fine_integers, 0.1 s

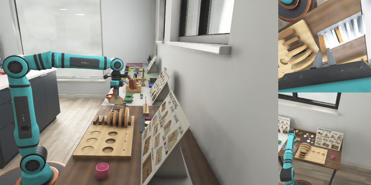R 607 -6 140, 0 0 -100, 54 84 0, 15. Base. Camera 318 -1196 520, 34 90 -27, 94 -35 1
60665,-598,14022,8897,30126,37,1500,0,0,0

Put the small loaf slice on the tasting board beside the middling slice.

60374,-833,14755,9574,29932,16,1008,1,-1,1
